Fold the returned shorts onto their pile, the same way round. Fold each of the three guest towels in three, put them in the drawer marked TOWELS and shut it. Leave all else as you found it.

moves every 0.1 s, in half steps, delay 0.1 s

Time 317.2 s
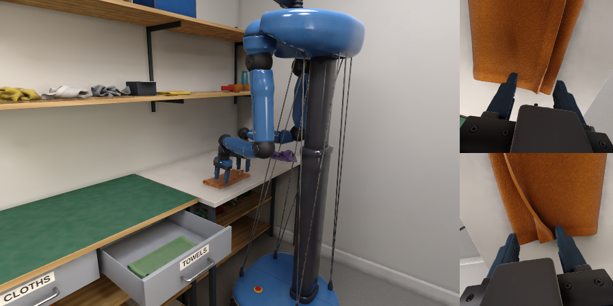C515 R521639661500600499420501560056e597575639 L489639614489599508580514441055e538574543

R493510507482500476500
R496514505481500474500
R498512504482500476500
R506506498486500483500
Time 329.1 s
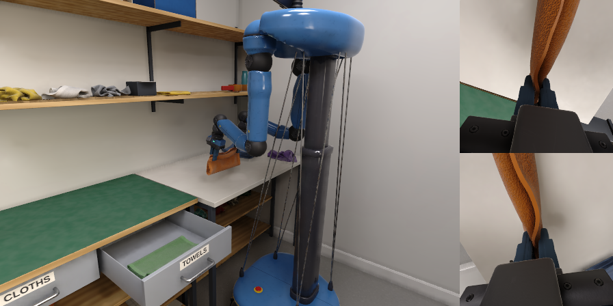C515 R511612671482597514424477560012e596575639 L477612627481597514576524440011e531575554

B475518499
L502496492503500501500 B468522499
B464526499
B461528499
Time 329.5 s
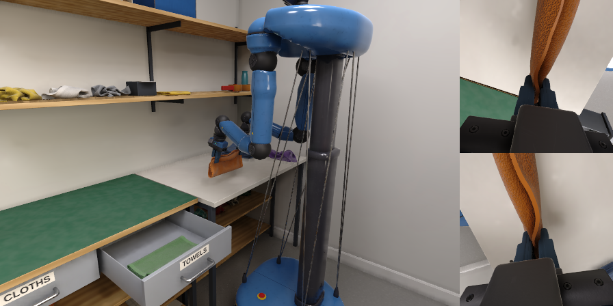C515 R516612657482597514424477560012e600575627 L481612613481597515576524440011e535575542

B459529499
R499500503501500502500 B459529499
B461528499
B464525499
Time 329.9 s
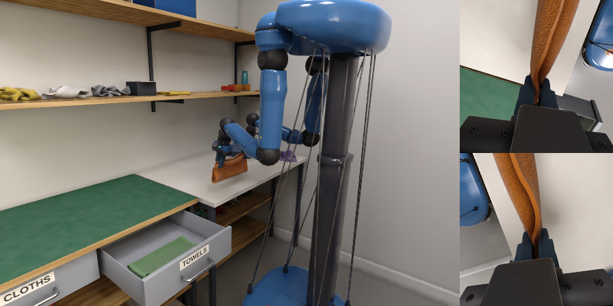C515 R522612635481597515424476561012e606575605 L488612591481597515576524439011e541575521

R500500500 B468522499
B474519499
B481514499
B488508500
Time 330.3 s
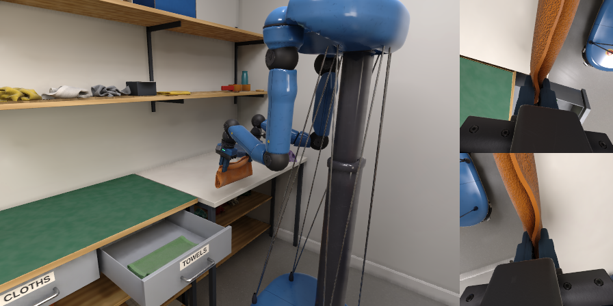C515 R528611619481597515424476561012e612575588 L493612575481597515576524439011e546575504

B496503500
B500504500
B500508500
B499515500
